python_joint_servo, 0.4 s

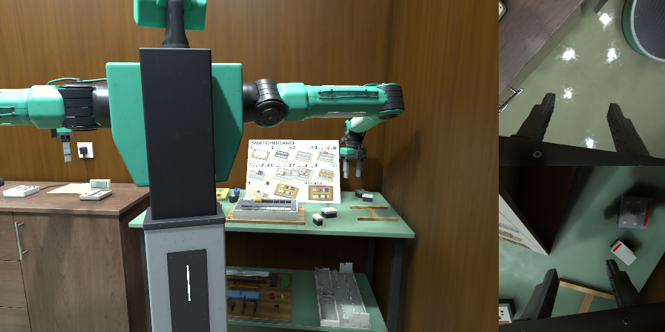R joints 40 91 -58 81 94 -73 -21, 430 -732 124, -1 1 -100, 19 -98 -1, 56. L joints 91 82 -88 123 92 -93 -33, 440 412 257, 0 0 -100, -96 -27 0, 62. Torso joints 667. Base. Camera -902 -2 459, 96 -19 -20, -20 -98 -2
right.servo_j([0.693, 1.584, -1.007, 1.411, 1.641, -1.270, -0.371])
right.gripper.move(0.056)
left.servo_j([1.593, 1.422, -1.538, 2.149, 1.603, -1.619, -0.569])
left.gripper.move(0.062)
torso.move(0.667)
base.move(0.000, 0.000, 0.000)

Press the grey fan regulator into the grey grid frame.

right.servo_j([0.835, 1.318, -0.974, 0.911, 1.514, -1.375, -0.429])
left.servo_j([1.591, 1.424, -1.540, 2.151, 1.601, -1.616, -0.569])
torso.move(0.668)
